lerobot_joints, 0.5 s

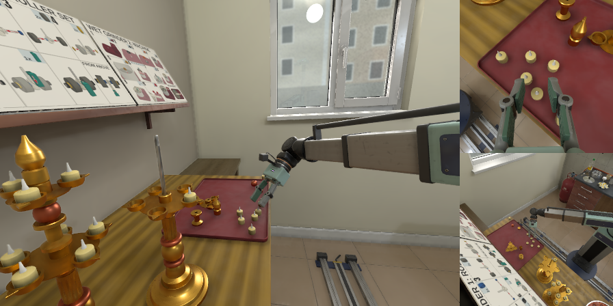R joints 63 78 143 141 46 -92 73, 513 -539 61, 57 48 -67, 65 -76 0, 35. Torso joints 694. Camera 474 121 403, 19 -95 -25, -98 -18 -6
{"j1.pos": 62.8, "j2.pos": 78.4, "j3.pos": 143.5, "j4.pos": 141.4, "j5.pos": 46.3, "j6.pos": -91.7, "j7.pos": 72.6, "grip.pos": 36, "t1.pos": 693.7}

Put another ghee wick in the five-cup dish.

{"j1.pos": 62.7, "j2.pos": 76.3, "j3.pos": 146.4, "j4.pos": 144.3, "j5.pos": 46.3, "j6.pos": -90.2, "j7.pos": 71.1, "grip.pos": 36, "t1.pos": 693.7}
